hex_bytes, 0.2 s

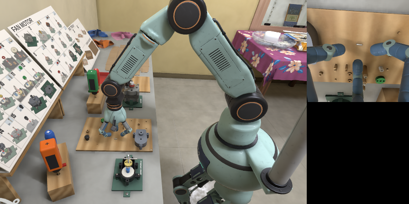R -118 628 593, 0 100 0, -91 0 41, 34, tips 0 -31 134, 26 15 133, -12 6 132. Base. Camera 671, 5 60 80, 100 -8 0

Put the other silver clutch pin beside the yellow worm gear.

7FA7ED82D81980566DD2B8008008007967C97FB800800800800800800
